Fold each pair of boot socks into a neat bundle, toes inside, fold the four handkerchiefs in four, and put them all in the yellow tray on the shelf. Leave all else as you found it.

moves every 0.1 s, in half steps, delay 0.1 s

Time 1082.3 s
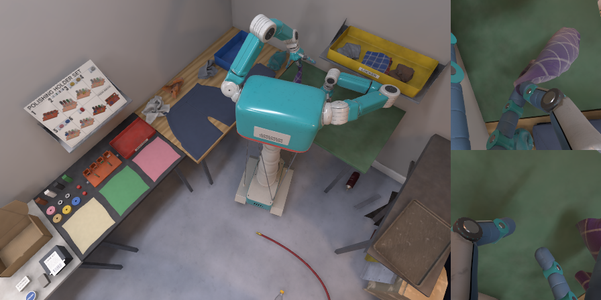C563 R634830499500600500443500582031t500478623i596500609m500522623r404500609e692773456 L595787532541590489474500404000t500501624i583500619m500494627r415500617e531693501

R499508498500532500500
R497508499499530507500
R498508501499528512500e507502483
R500508500500528513500
R498508501500530513500
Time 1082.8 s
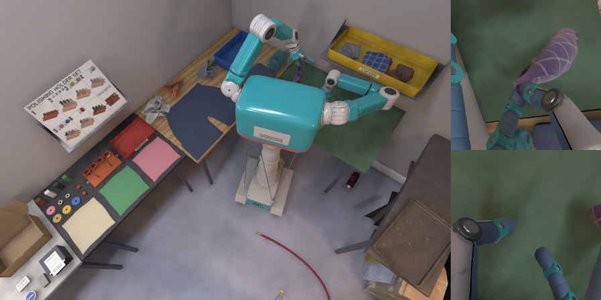C563 R633833499495600500469499595031t500478623i596500609m500522623r404500609e693776454 L595787532541590489474500404000t500501624i583500619m500494627r415500617e531693501

R496510502498530514500
R496510502498528514500
R498510501500528513500
R498508501500530513500
R497508504500530513500
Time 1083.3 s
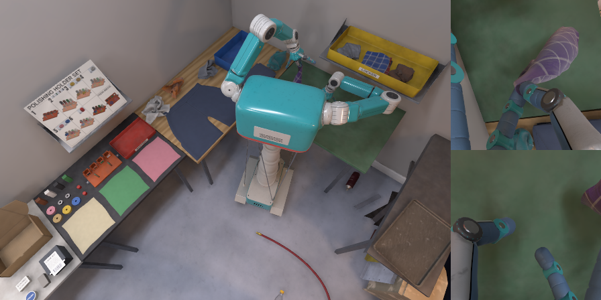C563 R633837500483598502496497600031t500478623i596500609m500522623r404500609e694778449 L595787532541590489474500404000t500501624i583500619m500494627r415500617e531693501

R496510504500528513500
R496510502500528513500
R496510502500526513500
R496508502499522512500
R496506502500518509500
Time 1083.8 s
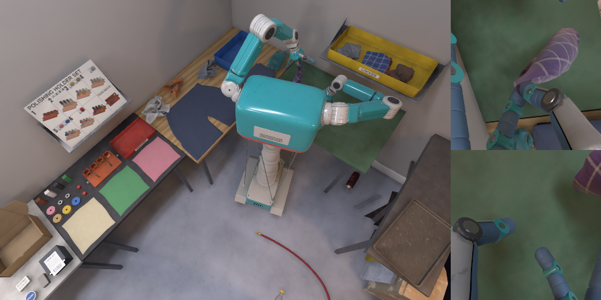C563 R632840501471596508523499597031t500478623i596500609m500522623r404500609e695781443 L595787532541590489474500404000t500501624i583500619m500494627r415500617e531693501

R498502501501512506500
R498500501500508504500
hold
R499498498
hold
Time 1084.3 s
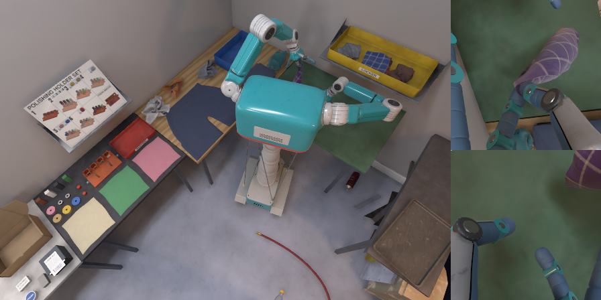C563 R631841502467594511533501594031t500478623i596500609m500522623r404500609e695783441 L595787532541590489474500404000t500501624i583500619m500494627r415500617e531693501

hold
hold
hold
hold
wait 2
L500498500502502499500
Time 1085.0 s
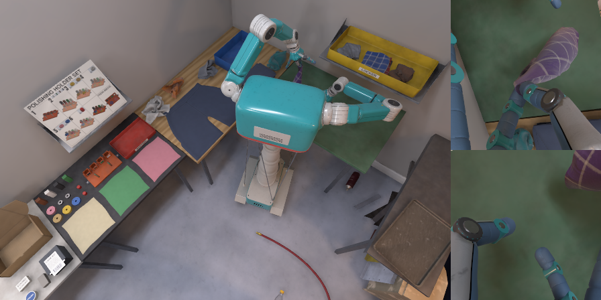C563 R631841502467594511533501594031t500478623i596500609m500522623r404500609e695783441 L595787532541590489474500404000t500501624i583500619m500494627r415500617e531693501

hold
R499498498501500502500 L499496498503502501500
L499496498503504501500
hold
R499498498501500502500 L501498497502504499500
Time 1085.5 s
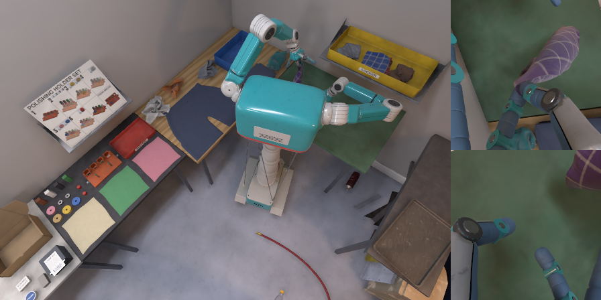C563 R631841502467594511533501595031t500478623i596500609m500522623r404500609e695783440 L595787532541591490472502404000t500501624i583500619m500494627r415500617e531693501

L500498500502506499500
R501500497501500502500 L500498500504506500500
R501500497502500504500 L500496500504506500500
R501498497502502504500 L501496497504508500500
R501498497502502504500 L501498497506510499500
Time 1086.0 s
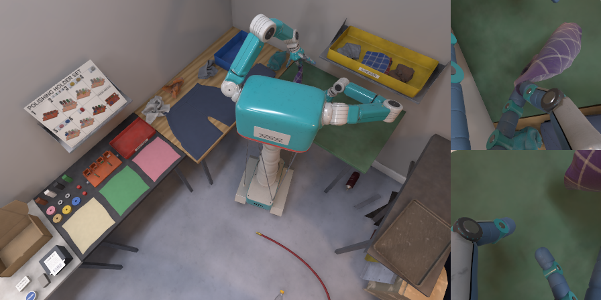C563 R631841502465593512533500595031t500478623i596500609m500522623r404500609e695783439 L596787533541591490467505406000t500501624i583500619m500494627r415500617e531693501

R499500498502500504500 L500498500506512499500
R499500498503500505500 L500498500506512499500
R501498497503500505500 L502496499506512499500
R501498497503500505500 L502496499509514500500
R500500496503502505500 L500496500509516500500
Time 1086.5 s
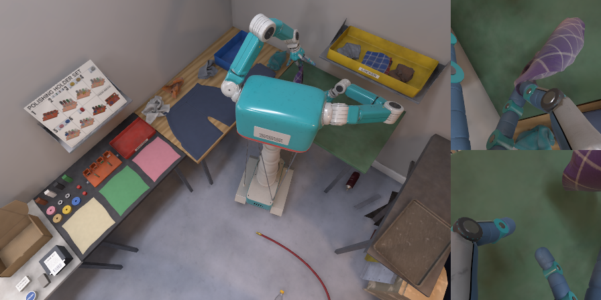C563 R631842501461591514533500594031t500478623i596500609m500522623r404500609e696783436 L596787533541591491458510410000t500501624i583500619m500494627r415500617e531693502

R498502496504502507500 L500498500509516500500
R499500498504500507500 L501498502511518499500
R501500497504500507500 L503498501513520498500
R501502497504502509500 L502496499513522498500
R499502498504502509500 L502496499511522499500
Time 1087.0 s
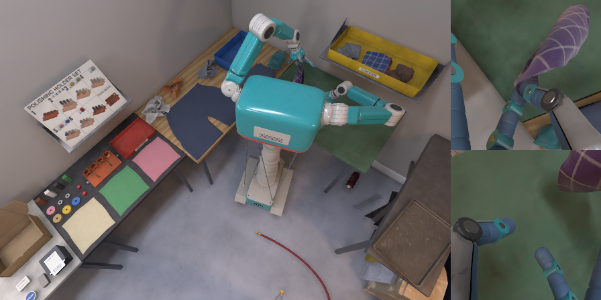C563 R632842501456588517534499594031t500478623i596500609m500522623r404500609e696783433 L596787533540591493443519420000t500501624i583500619m500494627r415500617e530693502

R498500496503500510500 L501496502512522501500
R498500496503500510500 L501498502513524500500
R499502498504502509500 L503498501515526499500
R498502496505502511500 L503498501515528499500
R498502496504502512500 L503496501516528501500
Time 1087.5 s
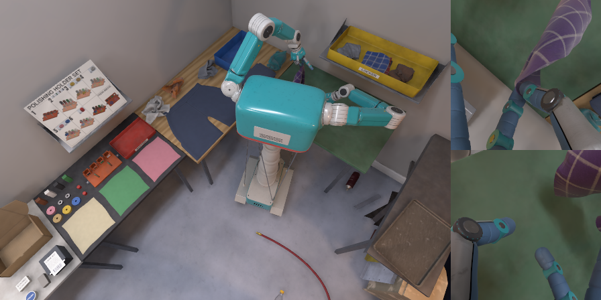C563 R631843501448583521535499594031t500478623i596500609m500522623r404500609e696784429 L597787534539592495428528437000t500501624i583500619m500493627r415500617e530693503

R498504496504502512500 L501496502516530501500
R499502498506500513500 L503498501516530501500
R497502499506500513500 L503498501516530501500e505502497
R497504499505502513500 L503498501514532502500
R495504498505502513500 L503496501515532504500e509502491
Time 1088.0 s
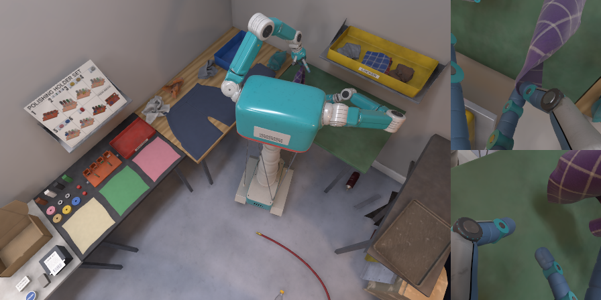C563 R631844500440576524536498593031t500478623i596500609m500522623r404500609e696786425 L598787535538592498415535461000t500501624i583500619m500493627r415500617e530694504

R496502500506502513500 L501496502517532503500
R494502501506502513500 L501496502519532502500e510500488
R493504499506502513500 L503498501516534501500
R494504501506502513500 L503498501517534503500e508502494
R495504503505500513500 L501498502515534504500e510502488
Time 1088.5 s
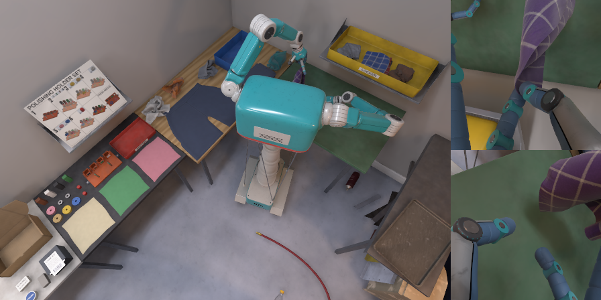C563 R629846501431566530538498592031t500478623i596500609m500522623r404500609e694790421 L598787535537593501407537497000t500501624i583500619m500493627r415500617e531694502

R492502502505502513500 L503496501515534504500
R492502502506502513500 L503496501515532504500e506502495
R491502504506502513500 L503498501515532504500
R491504504504502512500 L503498501515532504500e506502495
R491504504504502512500 L503498501515532504500
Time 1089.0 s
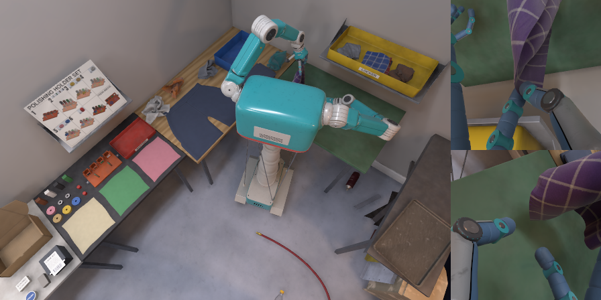C563 R627847502424556534540498592031t500478623i596500609m500522623r404500609e692796419 L599787536535594503411532531000t500501624i583500619m500493627r415500617e533694500

R491502504506502513500 L501496502515532504500e509502491
R490502503506500513500 L501496502513530504500
R488502504505500511500 L503498501513528504500e508504494
R489504505505502511500 L503498501512528505500e510504493
R489502505504502509500 L503498501511528504500
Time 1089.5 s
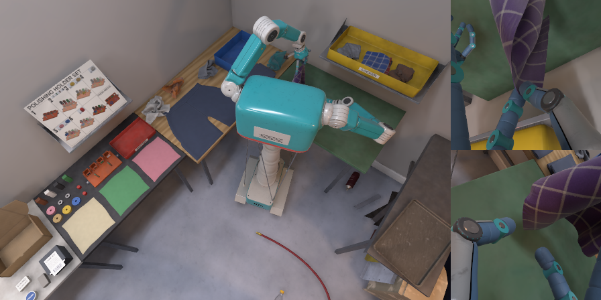C563 R625848503419547537541498591031t500478623i596500609m500522623r404500609e688802417 L600787537533594506421524557000t500501624i583500619m500493627r415500617e535695499

R491502504503502510500 L503496501511526504500e506502495
R491502504503500510500 L501496502511524504500
R491502504504500509500 L501496502511524504500e505502493
R491502504504502509500 L503498501511524504500
R491500504504502509500 L502498499509522504500
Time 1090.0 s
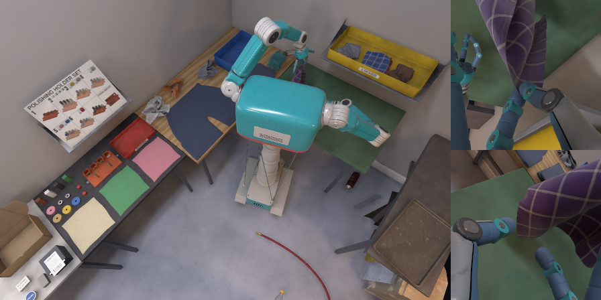C563 R622849505416537539542499591031t500478623i596500609m500522623r404500609e685808417 L600787538532595507439514578000t500501624i583500619m500493627r415500617e537696497

R493500504504500507500 L500498500506520504500
R492500502503500505500 L500498500506518504500e504502496
R493502504501502506500 L500498500508516503500
R493500504503502505500 L502496499508516503500
R494500501503500505500 L502496499505514502500
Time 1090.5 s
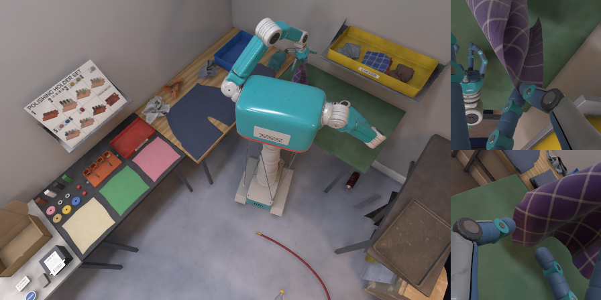C563 R620850506414530541543499590031t500478623i596500609m500522623r404500609e681813416 L601787538530595509454506589000t500501624i583500619m500493627r415500617e538696497

R495500503503500505500 L500498500504512503500
R495500503503500505500 L500498500504512503500
R495498503502500504500 L500498500505510502500e504502496
R496498502502500504500 L500496500504508500500
R496498502 L500496500503508501500
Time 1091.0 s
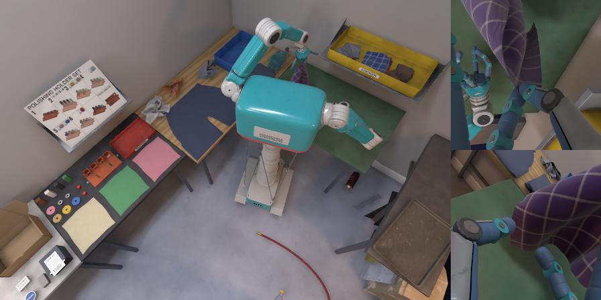C563 R619850507413525542543499590031t500478623i596500609m500522623r404500609e679816417 L601787539530595509465502594000t500501624i583500619m500493627r415500617e538696497

R496500500501500502500 L500496500503508501500
R496500500501500502500 L500498500503506501500
L499498498503504501500
R498498501501500502500 L499498498501504502500
L499498498501504502500
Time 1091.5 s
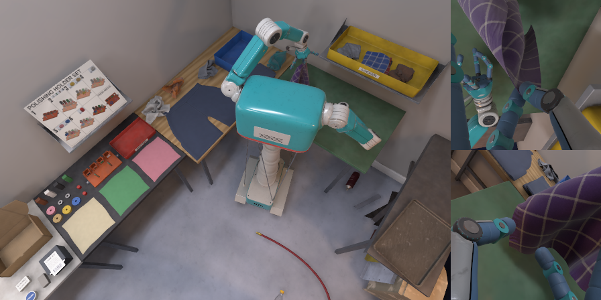C563 R618851508412523542543499590031t500478623i596500609m500522623r404500609e678817417 L601787539530595510471499596000t500501624i583500619m500493627r415500617e538696497

hold
R497496499501502502500 L500496500502502499500
hold
L499496498501502502500
R500498500 L499498498501502502500
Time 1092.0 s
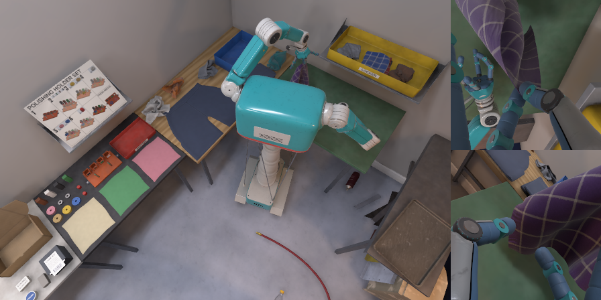C563 R618851508412521543544499590031t500478623i596500609m500522623r404500609e677818417 L601787539530595510473498596000t500501624i583500619m500493627r415500617e537696497

hold
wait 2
R499498498
hold
L499498498499500498500e504500496
Le505500493
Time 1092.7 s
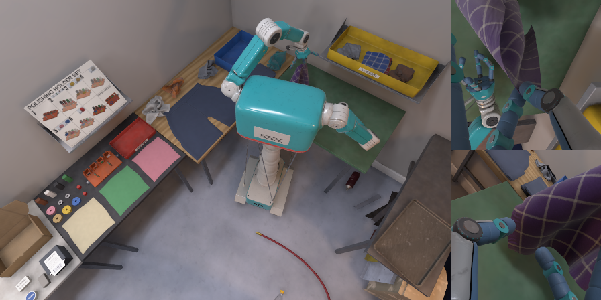C563 R618851508412521543544499590031t500478623i596500609m500522623r404500609e677818417 L601787539529595510474498596000t500501624i583500619m500493627r415500617e538697497

L499496498498496496500
L499496498497494495500e501500497
L499498498495492494500
L497498499495490494500
R502496499 L497498499494488492500
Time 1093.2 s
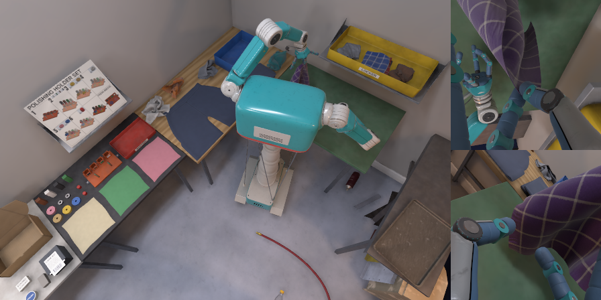C563 R618851508412521543544499590031t500478623i596500609m500522623r404500609e677818417 L601787539532594509470501595000t500501624i583500619m500493627r415500617e538696496

L497498499493486490500
R503496501 L497498499489482488500
R503496501500502500500 L497498499488480486500
R503496501 L496498500487478484500
R503498501500502500500 L495498498487476484500
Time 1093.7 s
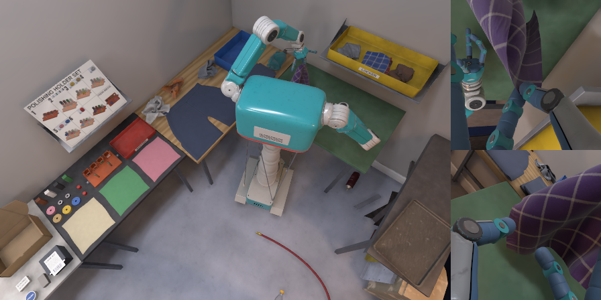C563 R619850508413521544545499590031t500478623i596500609m500522623r404500609e677817417 L601787539540591507457512589000t500501624i583500619m500493627r415500617e534695500

R504496500501502502500 L495498498487476482500
R504496500501502502500 L497498499486476480500
R504496500500504500500 L496500500487476479500
R505496502500504500500 L495500498489476479500
R507496501 L495500498488476477500
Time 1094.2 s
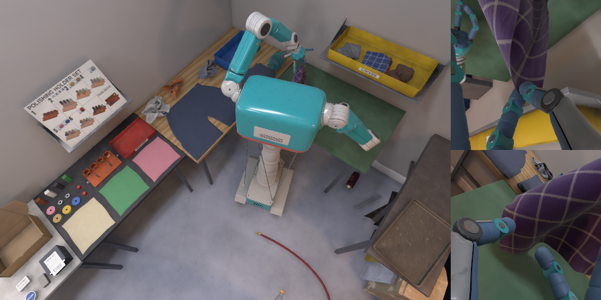C563 R620850509413520546547500588031t500478623i596500609m500522623r404500609e677818416 L600787539554584507442531575000t500501624i583500619m500493627r415500617e526694508

R507496501501504502500e504494500 L495498498488476477500
R508494503e505494497 L493500499490476476500
R508494503500504500500 L495500498490476476500
R508494503500504500500 L495500498489476479500e440550577
R507494501500504500500 L495498498488474481500
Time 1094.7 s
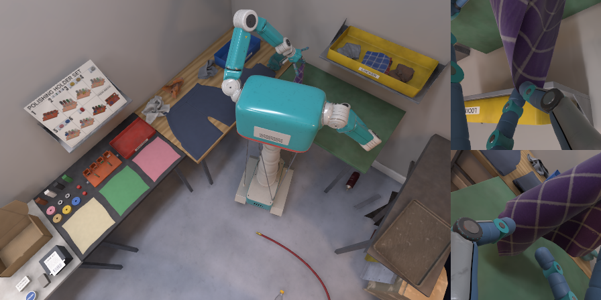C563 R622849509415520548549500587031t500478623i596500609m500522623r404500609e678817415 L600787539567573512436549559000t500501624i583500619m500493627r415500617e511699526

R507494501501504502500 L493498499490472485500
R507494501501504502500 L493498499491470487500
R510496502501504502500 L493496499495468489500
R510496502500504500500 L493496499498466492500
R507496501500504500500 L493496499501466493500
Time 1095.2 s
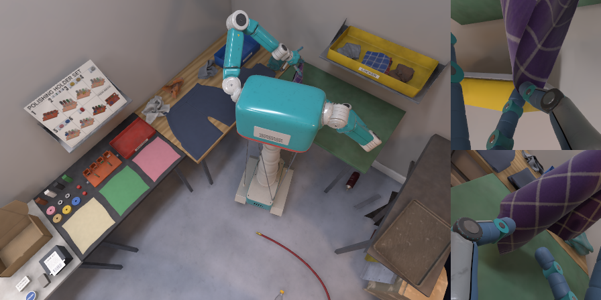C563 R624849510416519552553500585031t500478623i596500609m500522623r404500609e677816414 L598787540572564526431564534000t500501624i583500619m500493627r415500617e503710537

R507494501500504500500 L493496499502466495500
R507494501501504502500 L491498500504466498500
R507494501501504502500 L491498500502466499500
R505496502500504500500 L493496499501466502500
R505496502 L493494499500466504500
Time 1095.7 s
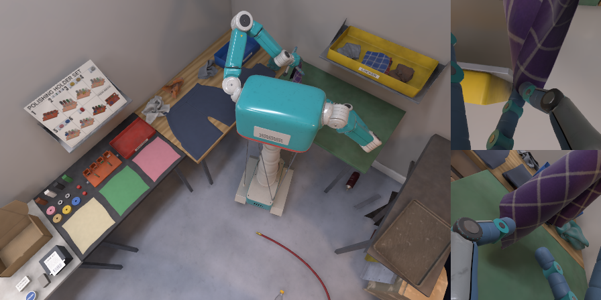C563 R626848511418518554555500583031t500478623i596500609m500522623r404500609e677816413 L595787541563561547426566514000t500500624i583500619m500493627r415500617e509710536

R504496500500502500500 L491496500500466504500
R504496500501502502500 L492496502498466505500
R503496501501502502500 L492496502496466506500
R503496501500502500500 L492496502496466509500
L492496502496466509500
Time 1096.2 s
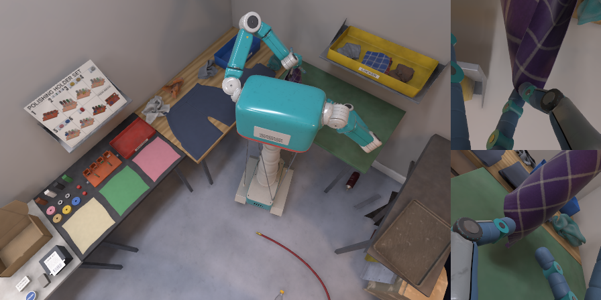C563 R628847511419517557558500582031t500478623i596500609m500522623r404500609e677816412 L593787542541565564423562487000t500500623i583500619m500493627r415500617e519708530

R502496499 L494496501495466507500
L493496499492468506500
R500496500500502500500 L494496501491468504500
R500498500 L494496501489468505500
L494498501487468506500
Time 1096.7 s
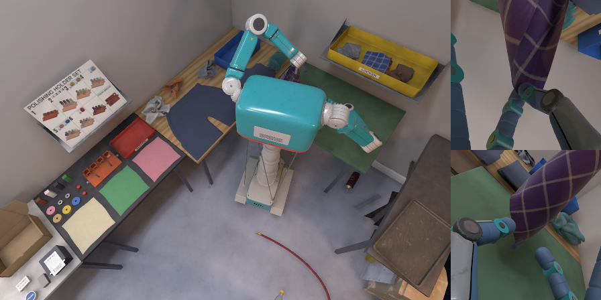C563 R628847512420518557558500581031t500478623i596500609m500522623r404500609e677816412 L590786542515571569427555459000t500500623i583500619m500493627r415500617e526708526

L494498501485470505500
L492496502484470504500e509508500
L492496502485470501500e507508501
L494496501484470499500e506510504
L496498500484468499500
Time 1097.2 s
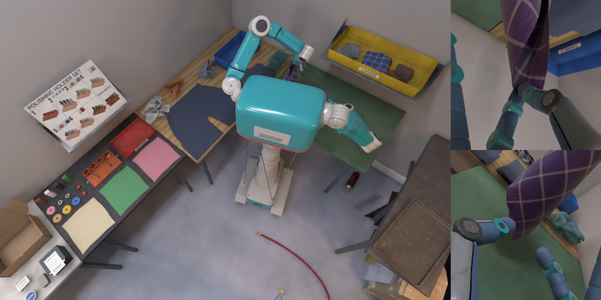C563 R628847512420518558559500581031t500478623i596500609m500522623r404500609e677816412 L588786543495579561438545436000t500499623i583500619m500493627r415500617e530710526

L496498500487468500500
L496496497488468499500
L498496496488468499500
L498498496490468498500
L496498497489468496500
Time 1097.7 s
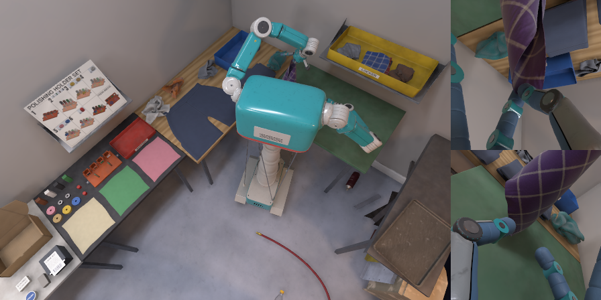C563 R628847512420518558559500581031t500478623i596500609m500522623r404500609e677816412 L587786542478587544463534414000t500499623i583500619m500492628r415500617e532714527

L496496497489468496500
L496498497491466496500
L496498497492466497500e509504496
L496498497492468497500
L498496496495468498500
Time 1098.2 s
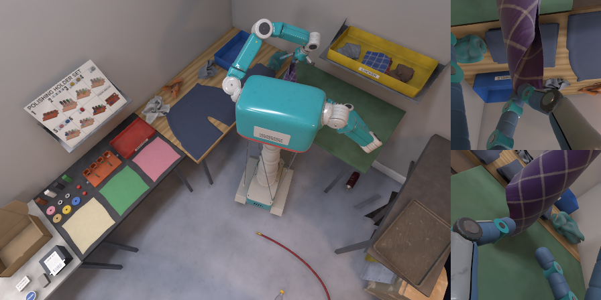C563 R628847512420518558559500581031t500478623i596500609m500522623r404500609e677816412 L586786542470591529490527404000t500499623i583500619m500492628r415500617e534717528

L496498497496466497500
L498498496497466499500
L498498496497466499500
L499498494497466499500
L501496493497466499500e508506498
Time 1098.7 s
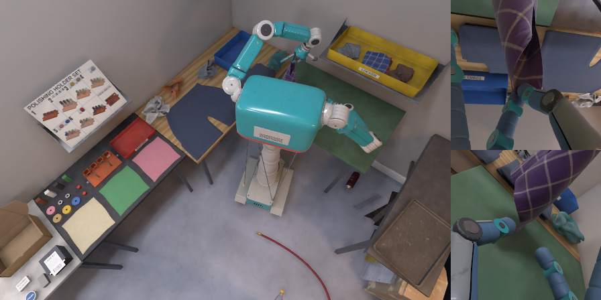C563 R628847512420518558559500581031t500478623i596500609m500522623r404500609e677816412 L586786541464592514520523405000t500499623i583500619m500492628r415500617e535719529

L503496492497466499500
L504498489497466499500
L502498490497466499500
L501498493497466499500
L503498492497466499500
